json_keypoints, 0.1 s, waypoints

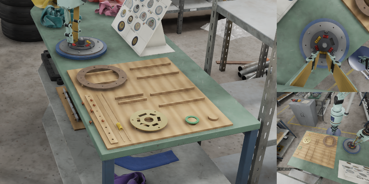R 322 710 59, 1 0 -100, -21 -98 0, 33. Base. Camera 1235 -1117 919, -26 83 -50, 95 32 4
{"arm": {"points": [321.1, 710.3, 178.8, 327.8, 735.8, 58.8, 316.5, 684.2, 58.8]}, "base": [0.0, 0.0, 0.000]}

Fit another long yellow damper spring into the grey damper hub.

{"arm": {"points": [321.9, 710.1, 179.1, 328.0, 738.4, 59.0, 315.9, 680.8, 59.3]}, "base": [0.1, -0.1, 0.000]}
